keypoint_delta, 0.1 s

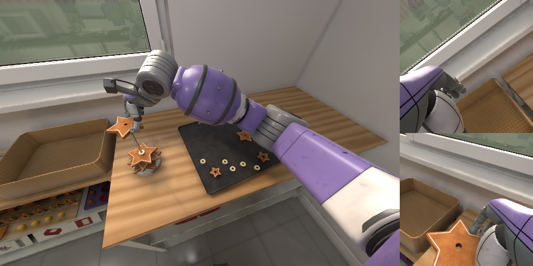R -218 287 306, -36 91 -22, -53 0 85, 37, tips 17 11 114, 15 82 113, 7 45 62, -10 43 56. L -491 163 240, 1 100 0, 29 0 -96, 96, tips 15 12 123, 21 -106 124, 4 -106 125, -13 -107 122. Base. Camera 508, 0 73 68, 100 0 0

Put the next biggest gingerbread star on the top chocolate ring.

R500522500492500513508500487t501511498i501490498m500500500r500500500 L500500500 B500500500
